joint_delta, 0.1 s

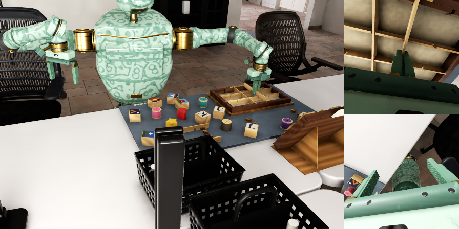R joints 122 74 -77 133 -120 135 -137, 397 -303 195, 1 -1 -100, -51 -86 0, 110. L joints 113 115 -95 110 123 -108 42, 311 594 55, -1 0 -100, -22 98 0, 3. Torso joints 145. Base. Camera 1599 -49 681, -86 15 -49, 15 99 3

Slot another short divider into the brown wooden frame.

L501501487500488516493497 B500500500
